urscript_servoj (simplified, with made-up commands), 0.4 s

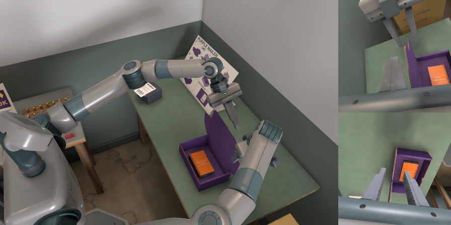R joints 106 25 -96 60 -65 87 -51, 760 -150 234, 2 29 -96, -100 7 0, 44. L joints 102 13 -81 56 113 -70 -56, 793 -59 317, 19 -62 -76, -95 6 -29, 0. Torso joints 608. Base. Camera 275 -547 1118, 27 62 -74, 91 -41 -1
right: servoj([1.8545, 0.4296, -1.6839, 1.0397, -1.1269, 1.5162, -0.8832])
right: rq_move(167)
left: servoj([1.7889, 0.2254, -1.4147, 0.9724, 1.9678, -1.2298, -0.9739])
left: rq_move(255)
set_torso([0.608])
set_base([0.000, 0.000, 0.0000])

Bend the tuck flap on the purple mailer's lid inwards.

right: servoj([1.7644, 0.4252, -1.6990, 1.0998, -1.1756, 1.4077, -0.8504])
left: servoj([1.7889, 0.2258, -1.4145, 0.9733, 1.9680, -1.2296, -0.9735])
set_base([0.000, 0.000, -0.0003])
